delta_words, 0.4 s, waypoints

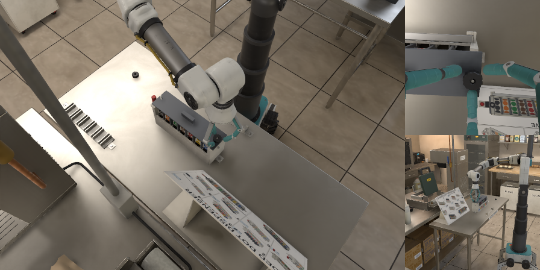R 57 866 465, 0 100 0, 38 0 -92, 35, tips 0 -24 199, 21 12 199, -21 11 200. Base. Camera 998, 1 88 48, 100 -1 0

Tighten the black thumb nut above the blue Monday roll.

R right 0 tipaway 0 close 10t500505500i496498500m505497500 B500500500
